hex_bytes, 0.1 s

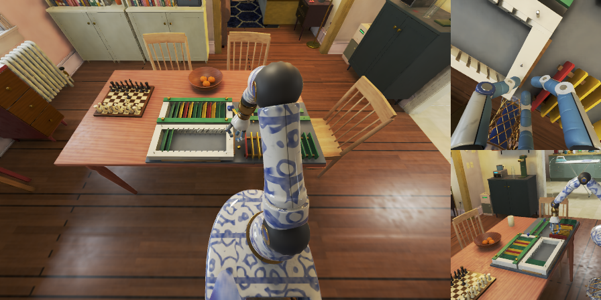R 54 673 520, -19 98 0, 98 19 -1, 22, tips 0 -19 147, 17 9 146, -16 9 147. Base. Head 0 57. Camera 783, 0 84 54, 100 0 0

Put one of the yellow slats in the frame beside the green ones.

7ED9287DB76380380ED8F800800800800800800800800800800800800800800
